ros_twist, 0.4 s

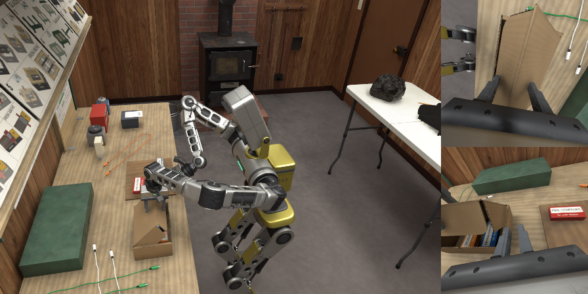R 447 -103 138, 85 7 -53, 9 -100 1, 16. L 505 56 167, 4 -1 -100, 100 -7 4, 59. Base. Camera 541 1101 1214, -24 -78 -57, -96 27 3

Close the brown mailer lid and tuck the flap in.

right_twist: {linear: {x: 0.002, y: -0.027, z: 0.001}, angular: {x: 0.03, y: 0.06, z: -0.02}}
right_gripper: {position: 0.019}
left_twist: {linear: {x: -0.008, y: 0.003, z: -0.016}, angular: {x: 0.01, y: -0.17, z: -0.01}}
left_gripper: {position: 0.052}
cmd_vel: {linear: {x: 0.000, y: 0.000}, angular: {z: 0.000}}
